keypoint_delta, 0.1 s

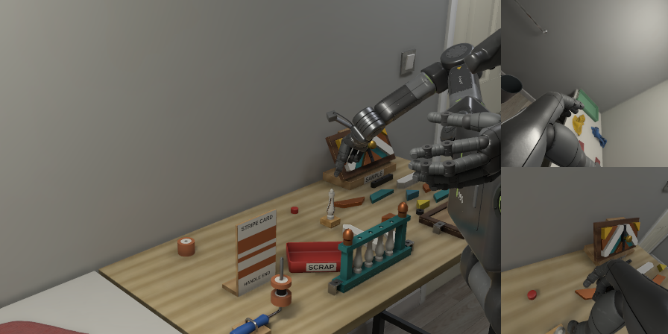R 261 772 1907, -34 94 4, 15 1 99, 38, tips 15 10 124, 15 83 126, 6 44 74, -10 40 66, -21 39 59. L 245 315 893, -91 9 41, 39 -19 90, 96, tips 15 12 123, 21 -106 124, 4 -106 125, -13 -107 122, -28 -104 102. Base. Camera 942, 0 37 93, 100 0 0

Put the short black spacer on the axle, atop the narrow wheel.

R560515514493500517520500519t500500500i500499500m500500500r500500499l500500500 L500500500 B500500500
